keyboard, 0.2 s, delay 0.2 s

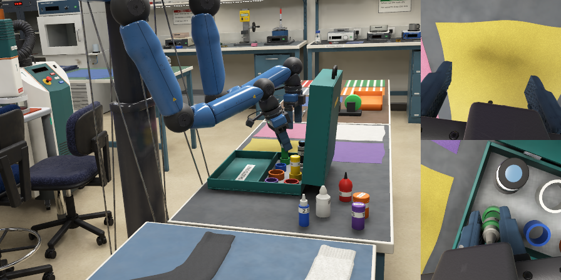R 237 506 1638, 34 94 6, 19 0 -98, 23. L 303 484 1869, 0 100 0, -48 0 -88, 94. Base. Camera 586, -2 28 96, 100 6 0

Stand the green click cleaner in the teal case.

R> f6 x6
